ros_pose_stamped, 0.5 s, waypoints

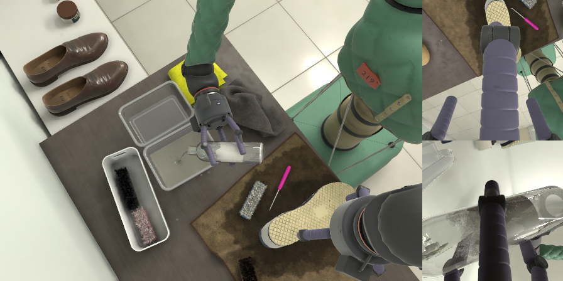R 582 -72 896, 29 95 8, -90 30 -32, 66. L 547 157 1107, 0 0 -100, 0 -100 0, 102. Camera 722 55 1706, -16 -22 -96, -82 57 0
right_pose: {position: {x: 0.5815, y: -0.0724, z: 0.8962}, orientation: {x: -0.486, y: 0.470, z: 0.334, w: 0.656}}
right_gripper: {position: 0.0662}
left_pose: {position: {x: 0.5473, y: 0.1573, z: 1.1067}, orientation: {x: -1.000, y: 0.000, z: 0.001, w: 0.000}}
left_gripper: {position: 0.1020}

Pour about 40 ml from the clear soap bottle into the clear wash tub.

right_pose: {position: {x: 0.5773, y: -0.0690, z: 0.8891}, orientation: {x: -0.539, y: 0.447, z: 0.279, w: 0.657}}
right_gripper: {position: 0.0524}
left_pose: {position: {x: 0.5473, y: 0.1572, z: 1.1067}, orientation: {x: -1.000, y: 0.000, z: 0.001, w: 0.000}}
